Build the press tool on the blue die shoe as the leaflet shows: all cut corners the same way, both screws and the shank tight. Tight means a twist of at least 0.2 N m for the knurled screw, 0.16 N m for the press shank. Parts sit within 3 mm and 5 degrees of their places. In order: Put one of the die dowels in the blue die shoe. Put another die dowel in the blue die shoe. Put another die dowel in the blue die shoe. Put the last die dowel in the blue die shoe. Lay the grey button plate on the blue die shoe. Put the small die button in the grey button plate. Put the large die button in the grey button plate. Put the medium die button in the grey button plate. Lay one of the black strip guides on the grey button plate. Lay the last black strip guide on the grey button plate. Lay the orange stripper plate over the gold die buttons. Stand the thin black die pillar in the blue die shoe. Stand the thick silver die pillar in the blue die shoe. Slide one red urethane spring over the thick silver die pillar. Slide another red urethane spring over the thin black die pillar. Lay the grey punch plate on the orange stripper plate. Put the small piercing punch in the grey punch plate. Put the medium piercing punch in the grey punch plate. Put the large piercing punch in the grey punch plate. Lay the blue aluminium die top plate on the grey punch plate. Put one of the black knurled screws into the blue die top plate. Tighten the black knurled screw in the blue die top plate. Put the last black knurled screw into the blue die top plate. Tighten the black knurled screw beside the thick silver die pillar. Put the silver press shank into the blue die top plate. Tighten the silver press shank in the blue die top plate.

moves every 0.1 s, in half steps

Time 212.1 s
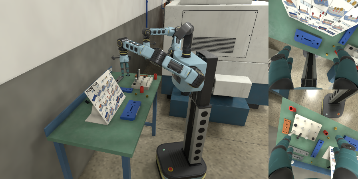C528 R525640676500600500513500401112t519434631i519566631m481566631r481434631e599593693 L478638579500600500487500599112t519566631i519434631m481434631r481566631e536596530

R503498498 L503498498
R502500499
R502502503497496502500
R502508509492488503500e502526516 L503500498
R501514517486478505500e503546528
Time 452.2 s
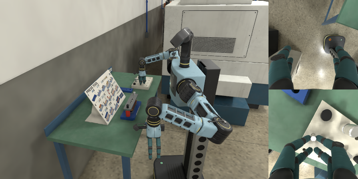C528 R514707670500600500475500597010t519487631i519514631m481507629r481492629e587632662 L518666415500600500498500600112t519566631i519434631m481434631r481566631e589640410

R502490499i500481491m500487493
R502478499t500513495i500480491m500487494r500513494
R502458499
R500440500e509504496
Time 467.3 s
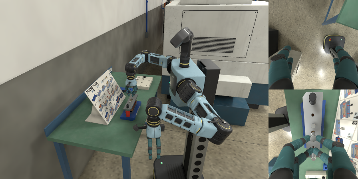C528 R490682570499600501403499525011t519486630i519514631m481506628r481494628e521629640 L518666415500600500498500600112t519566631i519434631m481434631r481566631e589641410

R504544502
R503554500501500502500
R503548500
R501532502
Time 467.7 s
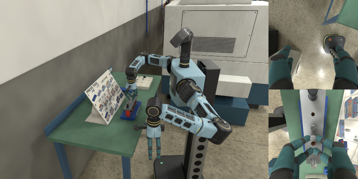C528 R490691570499600502403499525011t519486630i519514631m481506628r481494628e521633640 L518666415500600500498500600112t519566631i519434631m481434631r481566631e589641410

hold
R504504502498500501500
hold
hold
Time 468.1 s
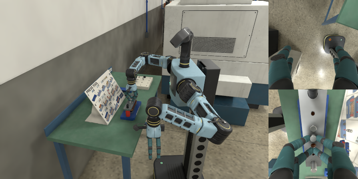C528 R490693571499600501403499525011t519486630i519514631m481506628r481494628e521633640 L518666415500600500498500600112t519566631i519434631m481434631r481566631e589641410

Rt500509496i500486494m500492496r500507496
R503498500t500503499i500495499m500497499r500503499
R502496499t500499500i500501500m500501500r500499500
R501490502t500497500i500503500m500503500r500497500
R504468512500502500500t500495500i500505499m500505500r500495500
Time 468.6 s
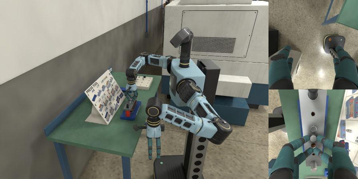C528 R490692571499600501403498525016t519484630i519516631m481508628r481492628e521633640 L518666415500600500498500600112t519566631i519434631m481434631r481566631e589641410

R509444531500508500500t500489501i500510500m500513502r500487502e520472523 Le497500500
R517436565500516500500t500492500i500508500m500514502r500486502
R526442596500522500500t500495500i500505500m500512502r500488502
R532462621500528500500
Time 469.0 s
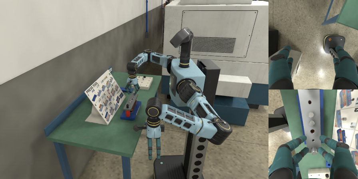C528 R492683579498600501405498532032t519476631i519524631m481520630r481480630e528629647 L518666414500600500498500600112t519566631i519434631m481434631r481566631e589641410

R535480632500530500500m500504501r500496501
R534492637500532497500
R534502637500532497500
R535508635500532497500
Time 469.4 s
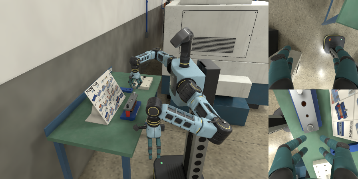C528 R498681603499600500413499550033t519475631i519524631m481524631r481476631e547630659 L518666415500600500498500600112t519566631i519434631m481434631r481566631e589641410

R535514635502532499500
R536516636502534499500
R536518636502534499500
R536518636502532499500
